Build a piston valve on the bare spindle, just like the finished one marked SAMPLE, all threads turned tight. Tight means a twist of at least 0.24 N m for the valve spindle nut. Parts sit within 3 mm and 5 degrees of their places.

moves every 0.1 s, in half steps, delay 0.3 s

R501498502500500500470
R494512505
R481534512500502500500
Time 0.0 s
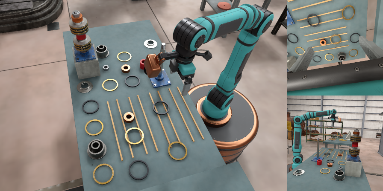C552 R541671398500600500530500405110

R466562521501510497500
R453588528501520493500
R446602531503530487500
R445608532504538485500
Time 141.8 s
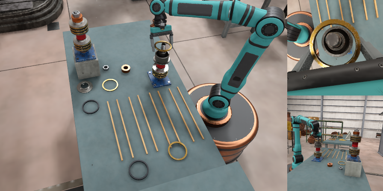C552 R536719503515587454405500470099

R502524495
R503518496
R502510499501500502500
hold
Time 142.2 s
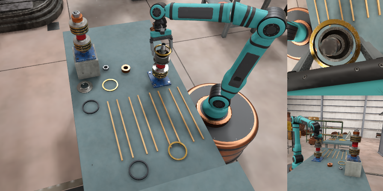C552 R535724501514589457405500469099

hold
hold
hold
R502502499
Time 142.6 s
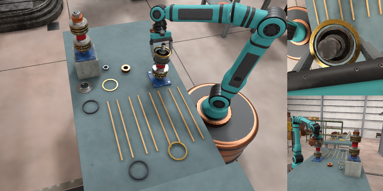C552 R535726501513590458405500469099

R504504498
R504508498
R504510498
R503512501
R503512501
R503512501
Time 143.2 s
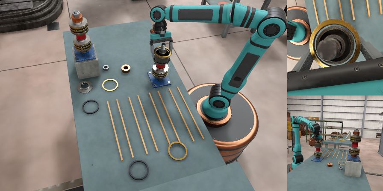C552 R536727501513590458405500469099

R502512499
R502512499
R502514499
R502512499
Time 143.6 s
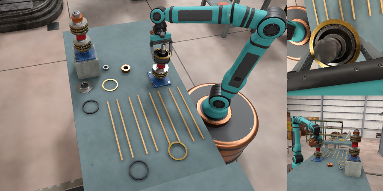C552 R536730501513590458405500469099

R502512499
R503512501
R503514501
R503514501
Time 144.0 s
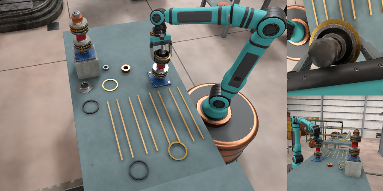C552 R536732501513590458405500469099

R502512499
R502512499
R502512499
R502514499
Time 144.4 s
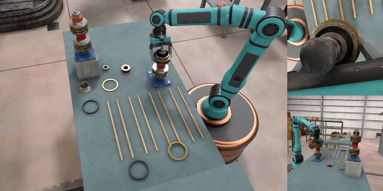C552 R536735501513590458405500470099

R503512501
R503508501
hold
hold
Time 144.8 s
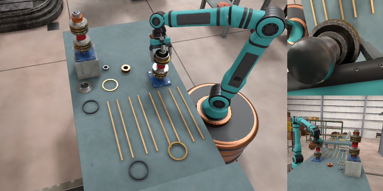C552 R536737501513590458405500469099

hold
R502496499500500500500
hold
hold
